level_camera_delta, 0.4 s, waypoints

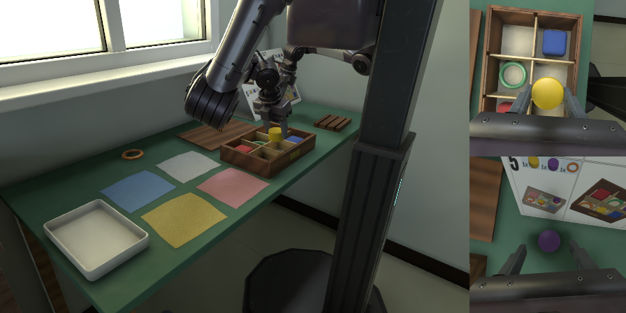R 191 380 1324, -23 97 11, 44 0 90, 75. L 136 380 934, 22 94 26, 76 0 -64, 53. Base. Camera 482, 0 45 89, 100 0 0

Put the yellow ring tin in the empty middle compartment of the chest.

R500500500 L519510511500500500495 B500500500
